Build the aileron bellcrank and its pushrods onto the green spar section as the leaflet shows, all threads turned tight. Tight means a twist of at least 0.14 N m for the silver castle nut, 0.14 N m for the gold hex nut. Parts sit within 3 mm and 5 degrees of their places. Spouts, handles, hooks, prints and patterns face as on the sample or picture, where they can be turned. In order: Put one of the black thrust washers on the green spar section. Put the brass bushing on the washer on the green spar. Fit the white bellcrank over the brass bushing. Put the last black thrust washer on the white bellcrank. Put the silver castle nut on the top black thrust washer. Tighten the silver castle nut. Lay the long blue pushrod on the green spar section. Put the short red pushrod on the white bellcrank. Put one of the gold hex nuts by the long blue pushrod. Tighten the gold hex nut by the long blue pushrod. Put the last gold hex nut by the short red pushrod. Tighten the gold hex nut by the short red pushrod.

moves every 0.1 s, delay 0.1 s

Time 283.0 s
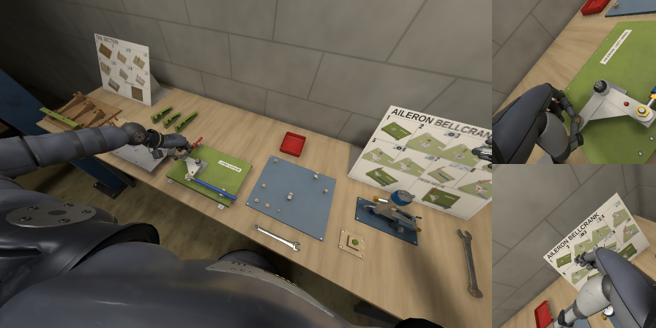C556 R622563304450543575587529540096t515488623i521606624m504606625r487607622l472604602e624590198 L433642357500600500421500439002t517466606i519443608m507456563r490458556l478458551e373560286 E517556

L501501501500529500500
L501501500500537500500
L501501500500547500500e517523523
L501501500500554500500
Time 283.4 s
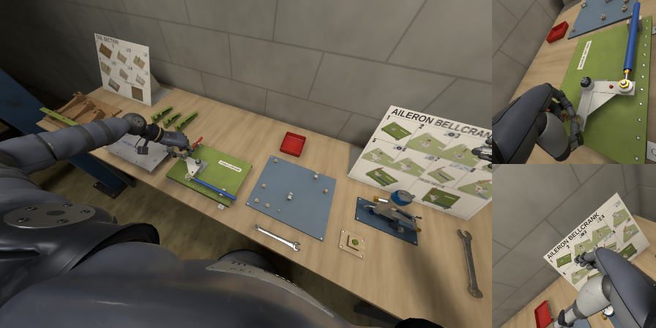C556 R622563304450543575587529540096t515488623i521606624m504606625r487607622l472604602e624590198 L433642357500600500401500489002t517466606i519443608m507456563r490458556l478458551e377567292 E517556

L501501499500556500500
L501501499500556500500e532518535
L501501499499556501500
L501501499500556501500
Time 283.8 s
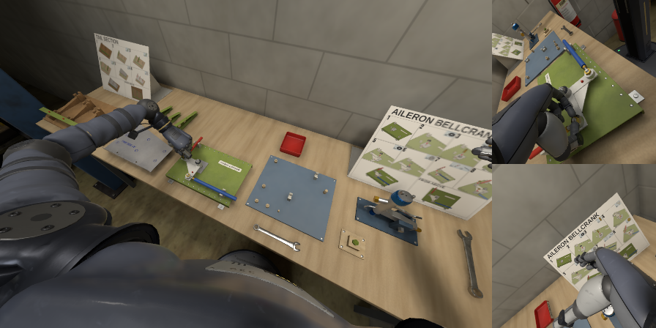C556 R622563304450543575587529540096t515488623i521606624m504606625r487607622l472604602e624590198 L434642357501600500425500566002t517466606i519443608m507456563r490458556l478458551e390575306 E517556

L500501499500555501500
L500501499500548502500
L499500499500539502500t501492496i502508496r500499500
L499500500500524501500t500497498i500503498
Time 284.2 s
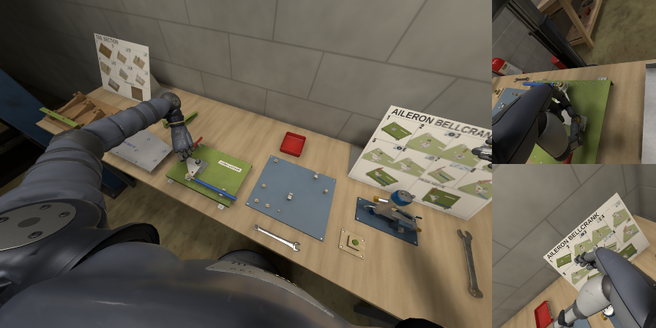C556 R622563304450543575587529540096t515488623i521606624m504606625r487607622l472604602e624590197 L434642356501600500485500599002t518466607i519443608m507456563r490457556l478458551e400577314 E517556

L499501500500510501500t500501500i500499500r500501500
Lt500502500i499498500r500501500
L500500500t500504501i499497500
Lt500505501i499496500
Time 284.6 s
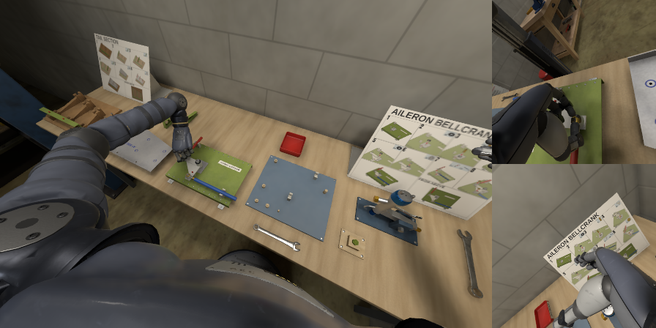C556 R622563304450543575587529540096t515488623i521606624m504606625r487607622l472604602e624590198 L434642356500600500494500600005t517468607i518441608m507456563r490458556l478458550e401577315 E517556

Lt500503500i499495500m500500502r500500501l500501501
Lt500500499m500501506r500501502l501503503
L500500500500499500500m500502507r500501506l500501504
L500500500500489500500m499501507r500501504l501502504
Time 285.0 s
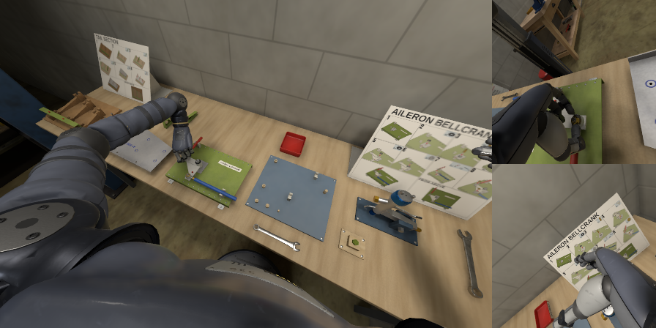C556 R622563304450543575587529540096t515488623i521606624m504606625r487607622l472604602e624590198 L434642357500600500493500600009t517471606i518436608m507457568r490459558l478460553e401577315 E517556

L500500500500475500500m499500505l500501505e491498494
L499500501500461500500m500499504r500500502
L499500501500451500500l500500504
L499500501500446499500r500500502l501500502
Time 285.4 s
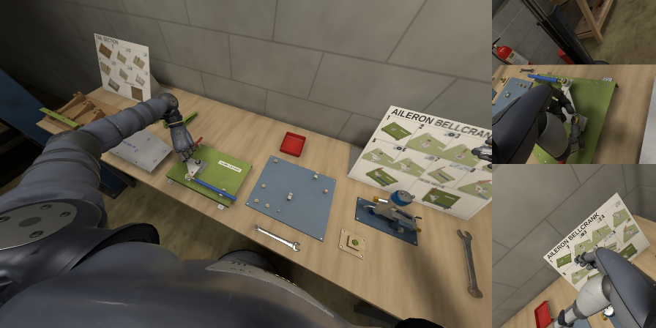C556 R622563304450543575587529540096t515488623i521606624m504606625r487607622l472604602e624590197 L434642357499600500444500583009t517470606i518436608m506457573r490459562l478461558e395577310 E517556

L499500501500444499500r500500502e466489469
L499500500500444500500r500500502
L499499500501445500500r500500502
L499499500501445499500
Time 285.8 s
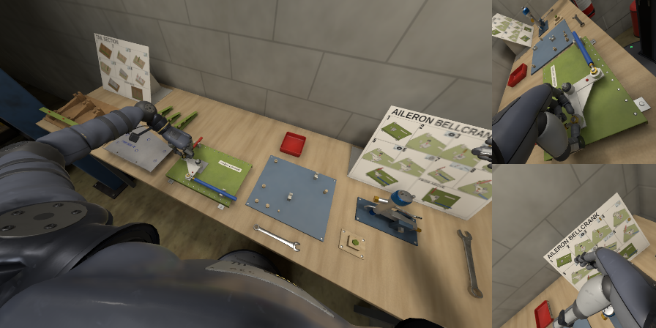C556 R622563304450543575587529540096t515488623i521606624m504606625r487607622l472604602e624590197 L433643357499600499401499515009t517470606i518436608m507456574r490459565l479461559e381571296 E517556

L499499500501446499500r500500502
L499500500501454500500
L499500500501465500500
L500500500501471499500
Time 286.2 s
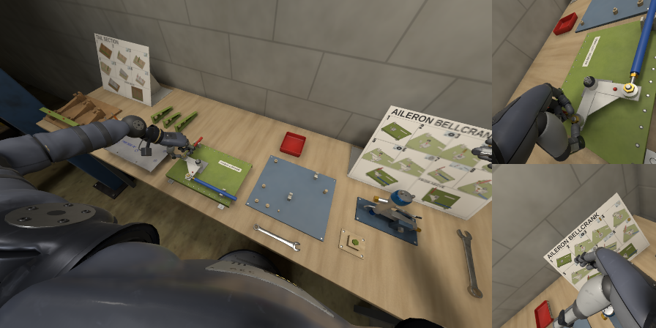C556 R622563304450543575587529540096t515488623i521606624m504606625r487607622l472604602e624590198 L433642358499600500414499450009t517470606i518436608m507456574r490459566l479461559e374561287 E517556

L500500499500473499500
L500499499500473500500
L500500499500474500500
L500500500500475499500
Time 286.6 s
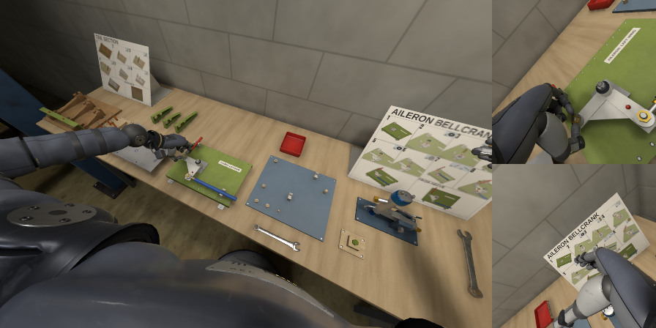C556 R622563304450543575587529540096t515488623i521606624m504606625r487607622l472604602e624590198 L433642357500600500440499420009t517470606i518436608m507456574r490459566l479461559e372558284 E517556

L500500500500475500500
L500500500500472500500
L500500500500466500500
L499499500500460500500
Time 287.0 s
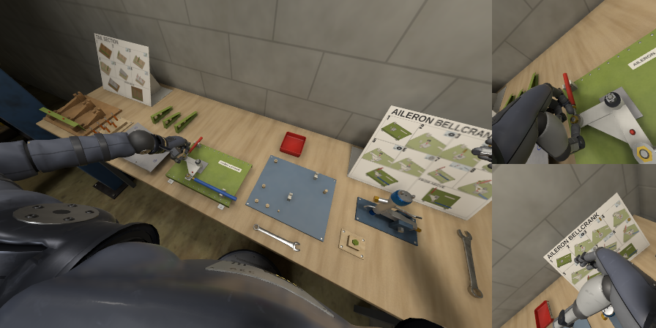C556 R622563304450543575587529540096t515488623i521606624m504606625r487607622l472604602e624590197 L433643357500600499478499403009t517470606i518436608m507456574r490459566l479461559e372560284 E517556

L499499501501454500500
L500500500501449500500
L500501499500446500500e524539524
L500500499499445501500
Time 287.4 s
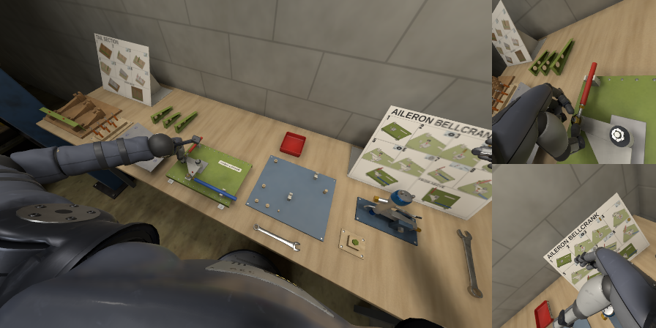C556 R622563304450543575587529540096t515488623i521606624m504606625r487607622l472604602e624590198 L432642357501600501548500412009t517470606i518436608m507456574r490459566l479461559e379573291 E517556

L501500499499451501500
L501500499499460501500
L500500499499474501500
L500501499499489500500
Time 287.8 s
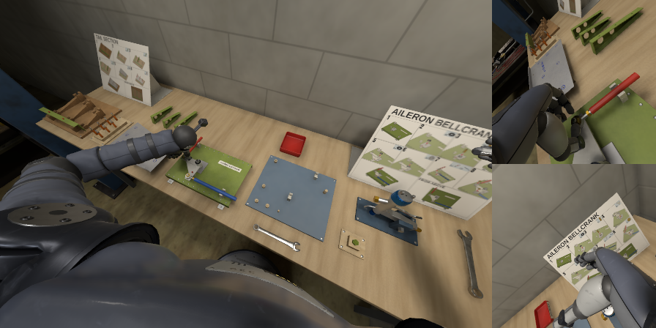C556 R622563304450543575587529540096t515488623i521606624m504606625r487607622l472604602e624590197 L432642356500600500589500454009t517470606i518436608m507456574r490459566l479461559e389585299 E517556

hold
Lt500499501i500502500
L501500500t500495501i501505500
Lt500495500i501505500
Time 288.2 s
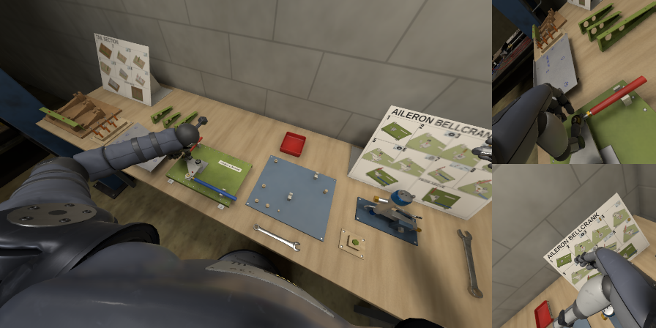C556 R622563304450543575587529540096t515488623i521606624m504606625r487607622l472604602e624590198 L433642356500600500590500456007t517469607i518438608m507456574r490459566l479461559e390586299 E517556

Li501505500
Lt500501500i500505500
Lt500503500i500501500
Lt500499498i500503497m500500499r500500499
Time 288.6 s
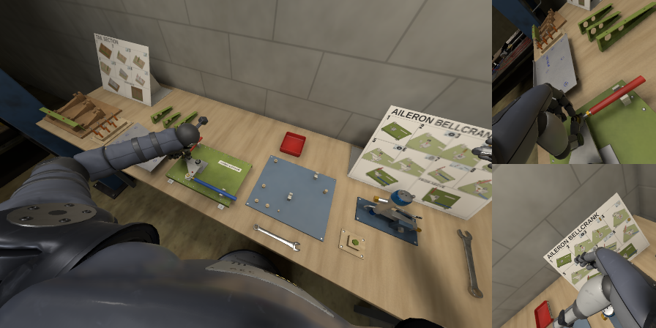C556 R622563304450543575587529540096t515488623i521606624m504606625r487607622l472604602e624590198 L433642356500600500590500456003t517467607i518442609m507456574r490459566l479461559e390586299 E517556

Lt501494497i502506496m500500497r500500497l500500498
Lt501492496i502508495
Lm500500497r500500497l501500497
Lt501491496i501509496m500500497r500500497
Lm500500497l501499497
